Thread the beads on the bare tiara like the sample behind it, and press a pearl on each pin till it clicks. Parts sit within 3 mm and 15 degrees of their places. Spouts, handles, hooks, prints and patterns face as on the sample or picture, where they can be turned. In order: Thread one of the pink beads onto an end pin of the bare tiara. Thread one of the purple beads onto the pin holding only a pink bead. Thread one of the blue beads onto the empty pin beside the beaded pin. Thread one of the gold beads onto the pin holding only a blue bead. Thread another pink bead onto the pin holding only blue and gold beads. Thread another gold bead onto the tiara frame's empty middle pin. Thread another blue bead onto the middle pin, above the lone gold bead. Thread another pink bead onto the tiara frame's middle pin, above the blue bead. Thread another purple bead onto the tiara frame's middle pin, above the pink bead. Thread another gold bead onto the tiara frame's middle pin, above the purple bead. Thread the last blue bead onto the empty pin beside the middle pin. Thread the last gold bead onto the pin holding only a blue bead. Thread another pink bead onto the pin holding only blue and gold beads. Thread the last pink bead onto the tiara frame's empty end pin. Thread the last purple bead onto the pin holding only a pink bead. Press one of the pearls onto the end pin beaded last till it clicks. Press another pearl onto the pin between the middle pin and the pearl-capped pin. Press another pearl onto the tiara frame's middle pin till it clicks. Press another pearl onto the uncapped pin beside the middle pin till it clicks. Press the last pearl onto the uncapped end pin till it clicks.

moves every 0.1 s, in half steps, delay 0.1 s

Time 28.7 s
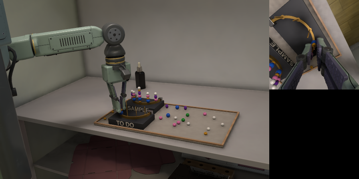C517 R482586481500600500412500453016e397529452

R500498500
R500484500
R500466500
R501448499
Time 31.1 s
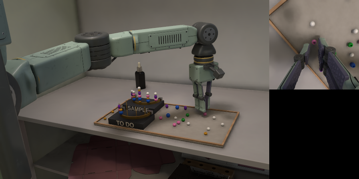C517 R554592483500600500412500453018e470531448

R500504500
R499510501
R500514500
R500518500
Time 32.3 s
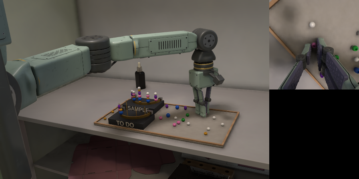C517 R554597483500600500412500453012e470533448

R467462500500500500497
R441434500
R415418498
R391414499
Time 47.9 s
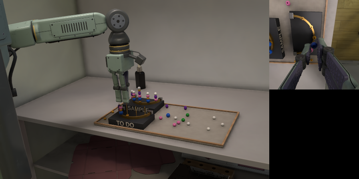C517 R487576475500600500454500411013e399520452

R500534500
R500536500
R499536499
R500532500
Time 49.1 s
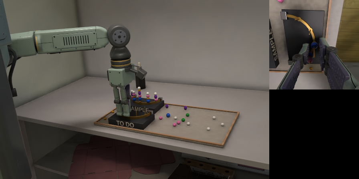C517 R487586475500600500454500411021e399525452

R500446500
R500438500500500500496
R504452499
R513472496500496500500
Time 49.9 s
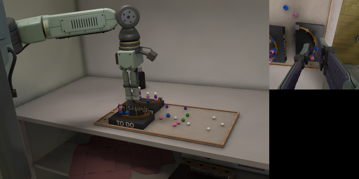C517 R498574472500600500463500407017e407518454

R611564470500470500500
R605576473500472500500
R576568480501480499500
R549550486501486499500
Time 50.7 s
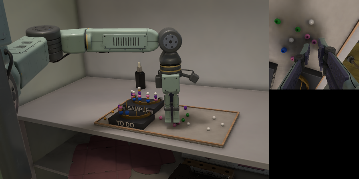C517 R524592465500600500488500401017e435525457

hold
hold
R500504500
R500510500
R500514500
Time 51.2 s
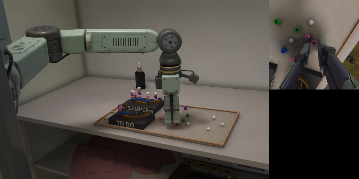C517 R524593465500600500488500401017e435525457

R500518500
R500518500
R500514500
R501508499500500500492
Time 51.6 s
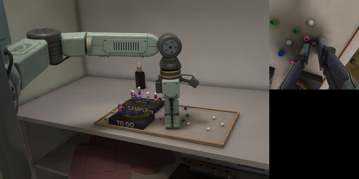C517 R524596465500600500488500401017e435527458

hold
hold
hold
R499498501
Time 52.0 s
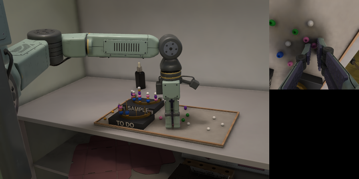C517 R525597465500600500488500401012e435528458

R497486500
R493468501500502500500
R474446507500506500500e472478499
R454430515500512500500e452474497
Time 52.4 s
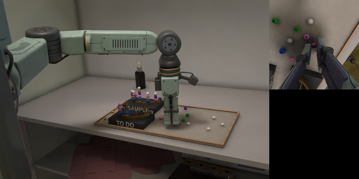C517 R523592465500600500486500401012e434526458

R430424520500518500500
R414426524500524500500
R404442528499528501500
R402462526499528501500
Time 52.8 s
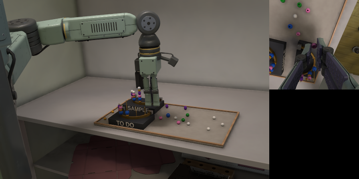C517 R507577469501600501472501404012e420519456

R408480526499524501500
R422494521499520501500
R447504516499514501500
R470508508500508500500
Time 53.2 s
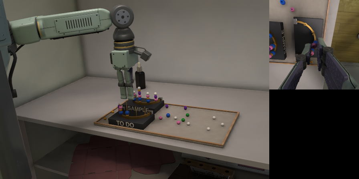C517 R489573474501600500456500410012e403518452

R487510504501504501500
R496510501
R500510500
R500510500
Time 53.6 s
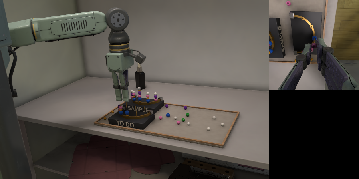C517 R487575475500600500454500411012e399519451

hold
R500504500
hold
hold
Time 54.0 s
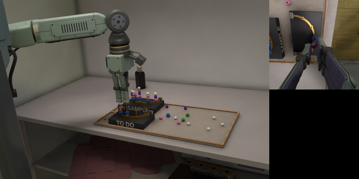C517 R487576475500600500454500411012e399520452

R500508500
R500516500
R500524500
R500526500
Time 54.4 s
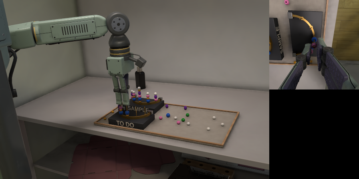C517 R487579475500600500454500411012e399520452

R500526500
R500522500
R500516500
R500508500500500500505
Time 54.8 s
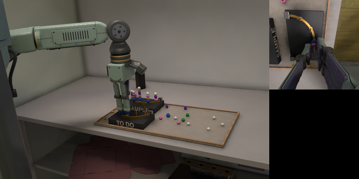C517 R487584475500600500454500411012e399523452

R500504500
hold
hold
R500496500
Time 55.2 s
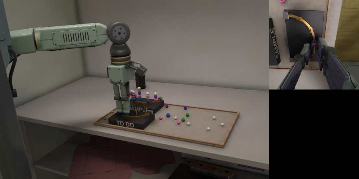C517 R487585475500600500454500411017e399524452

R500484500
R500468500
R500452500
R503448500
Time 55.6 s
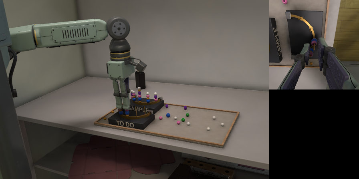C517 R487578475500600500454500411017e399521452

R508464503
R521482508500496500500
R546494521500488500500
R572498532500480500500
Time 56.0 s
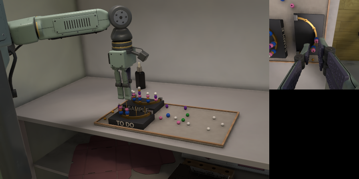C517 R490573476500600500456500410017e402518452

R600502542500474500500
R614506548500470500500
R622522552501468499500
R623542553501468499500
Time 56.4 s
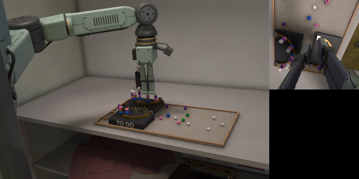C517 R511574485500600499475499403017e423518456

R618564550503468500500
R604574544503472500500
R575566532504480499500
R550552522503486497500
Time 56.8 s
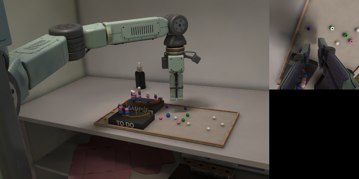C517 R536588496499600499497499400017e457527453

R525528513
hold
hold
hold
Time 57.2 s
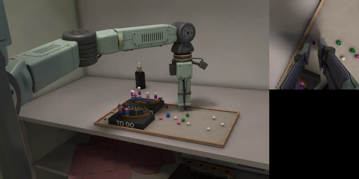C517 R539592497500600500500500400017e460529452

R500502500
R500504500
R500510500
R500514500
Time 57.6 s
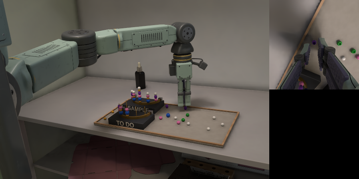C517 R539592497500600500500500400017e460529452

R500518500
R500520500
R500516500
R500508500500500500492
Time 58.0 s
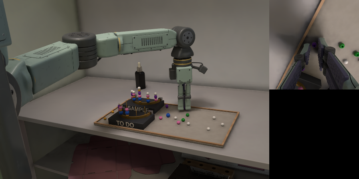C517 R539596497500600500500500400017e460531453

hold
hold
hold
R497498500
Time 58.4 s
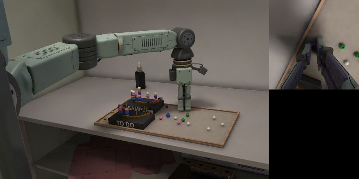C517 R539597497500600500500500400011e460532453

R483484493500504500500
R465464485500508500500
R439438474500516500500
R417424464500522500500
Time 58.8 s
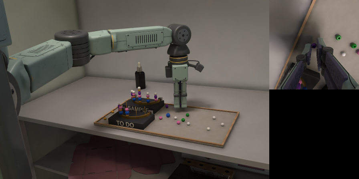C517 R532590494500600500494501400011e450527455

R396418456499528501500
R384426451499530501500e368462503
R379448450499532501500
R379470450496532501500
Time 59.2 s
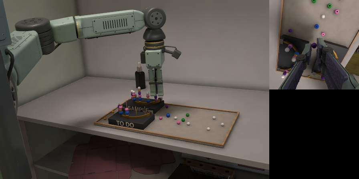C517 R512576486501600502475502403011e429520457

R392488455496528501500
R407498460497524503500
R434502471499518501500
R459506481499512501500
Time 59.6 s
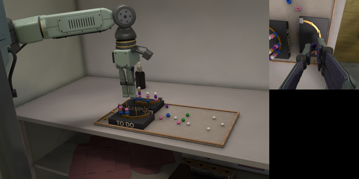C517 R489573476501600501456501410011e402518452

R482508492
R494508497
R500510500
R500512500499500501500
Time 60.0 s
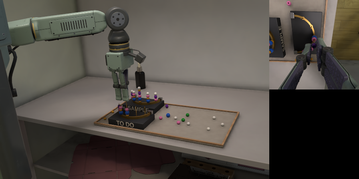C517 R487575475500600501454501411011e399519451

hold
hold
hold
R500508500
R501516501
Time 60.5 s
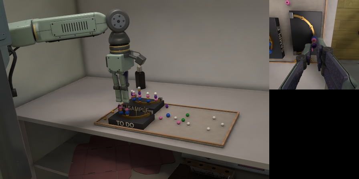C517 R486576475500600500454500411011e400519452

R500524500
R500524500
R500520500
R500510500500500500505
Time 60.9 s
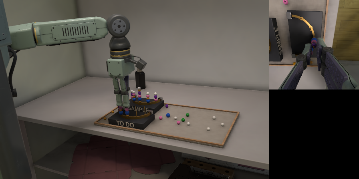C517 R487580475500600500454500411011e400521452

R500504500
hold
hold
R500498500
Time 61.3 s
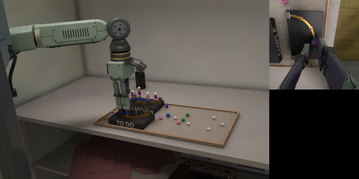C517 R487582475500600500454500411016e400522452

R500484500
R500468500
R500460500
R499462501
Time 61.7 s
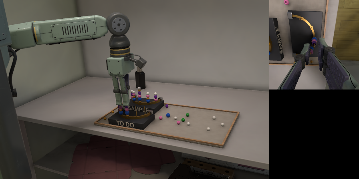C517 R487577475500600500454500411016e400520452

R487476509
R471494521500498500500
R449516536500494500500
R434536543500494500500
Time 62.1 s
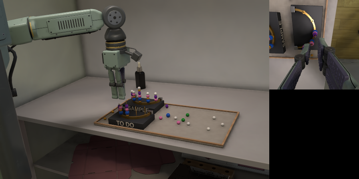C517 R480574479500600500456500410016e395519450

R434556543500494500500
R443572538500494500500
R465566524
R485548511
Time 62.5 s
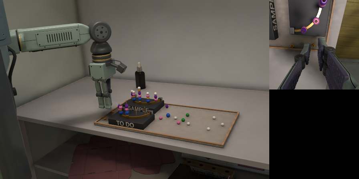C517 R469588487500600500459500409016e388526447

R497524503
R500508500
hold
hold
R500502500500494500500
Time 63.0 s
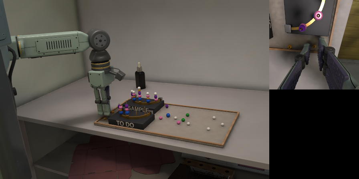C517 R468591487500600500459500409016e388527447

R499504501500488500500
R499508501500490500500
R499512501
R500518500
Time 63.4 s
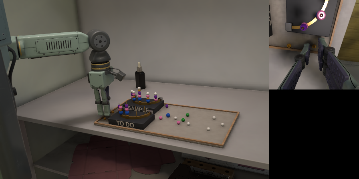C517 R468592487500600500464500407016e388527447

R500520500
R501518501
R501516501
R500512500
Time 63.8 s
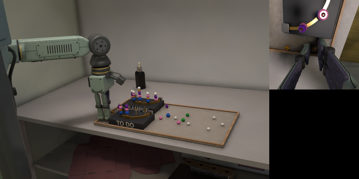C517 R468595488500600500464500407016e388529448

R500508500
Re500510500
hold
hold
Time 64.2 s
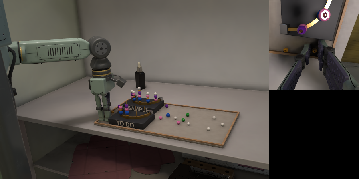C517 R468597488500600500464500407016e388531448

hold
R500502500500500500492
hold
hold
hold
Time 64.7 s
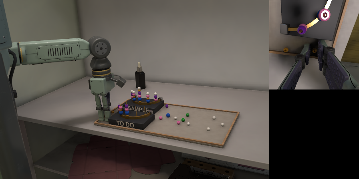C517 R468597488500600500465500407014e388531448

R500498500
R500484500
R500468500
R501446499
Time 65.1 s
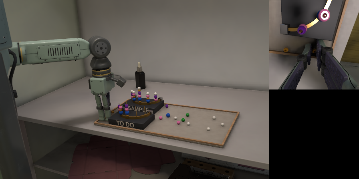C517 R468596488500600500464500407010e388531448

R506428495
R522420486500504500500
R540424472500506500500
R557442462500508500500
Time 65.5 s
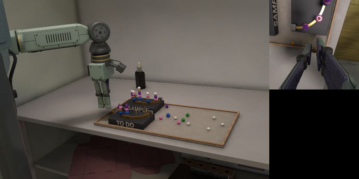C517 R470582486500600500464500407010e389523447

R566460457500512500500
R566482457500512500500
R559494461500510500500
R540504472
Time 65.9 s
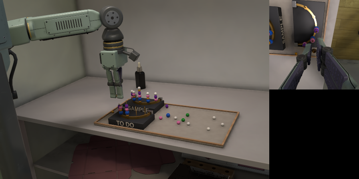C517 R485573476500600501456501410010e400518451

R523508484499504499500
R509506495
hold
hold
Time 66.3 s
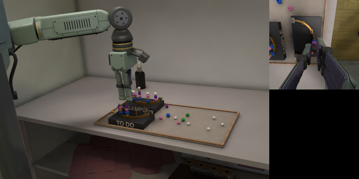C517 R489574473500600500454500411010e402518452

R503504500
R503508500
R501510499
R500510500
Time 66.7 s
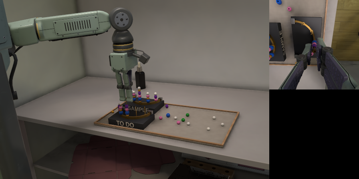C517 R490575473500600500454500411010e402519452

R500508500
hold
hold
hold
R500506500
